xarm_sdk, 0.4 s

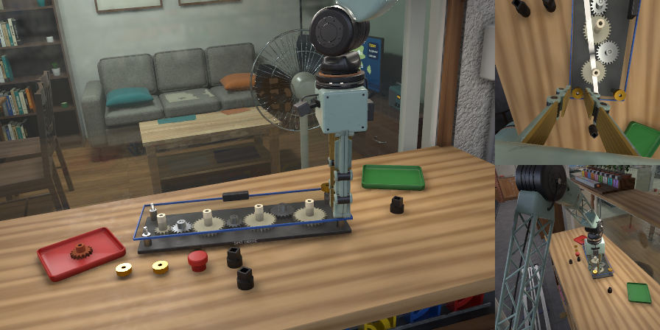R 557 440 71, 0 0 -100, 96 -28 0, 37. Base. Camera -226 816 495, 91 -22 -36, -26 -96 -7
arm.set_servo_cartesian([556.9, 440.2, 71.1, -180.0, 0.0, 73.8])
arm.set_gripper_position(176)
base.move(0.0, 0.0, 0.0)

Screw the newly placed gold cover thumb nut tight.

arm.set_servo_cartesian([556.9, 440.0, 71.0, -180.0, 0.0, 112.3])
base.move(0.1, -0.1, 0.0)
